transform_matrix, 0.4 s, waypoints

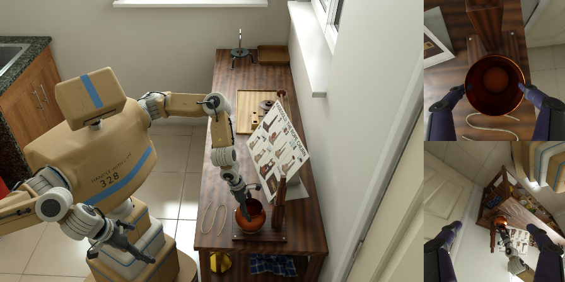R 399 -221 383, 20 49 -85, -92 39 0, 115, tips 0 -66 146, 0 65 147. L 515 245 116, 30 17 -94, 43 -90 -2, 82, tips 0 50 146, 0 -48 146. Base. Camera 909 -586 1273, -43 62 -65, 84 55 -3
right matrix: -0.329 -0.922 0.202 0.399 -0.782 0.386 0.489 -0.221 -0.529 0.003 -0.848 0.383; gripper: 0.115; thumb: 0.000 -0.066 0.146; index: 0.000 0.065 0.147
left matrix: 0.850 0.430 0.304 0.515 0.396 -0.903 0.168 0.245 0.347 -0.023 -0.938 0.116; gripper: 0.082; thumb: 0.000 0.050 0.146; index: 0.000 -0.048 0.146
base: 0.000 0.000 0.000

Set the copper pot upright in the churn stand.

right matrix: -0.329 -0.923 0.201 0.399 -0.783 0.386 0.488 -0.221 -0.528 0.003 -0.849 0.383; index: 0.000 0.066 0.147
left matrix: 0.852 0.428 0.302 0.514 0.395 -0.903 0.167 0.246 0.344 -0.023 -0.939 0.113; gripper: 0.076; thumb: 0.000 0.052 0.146; index: 0.000 -0.049 0.146
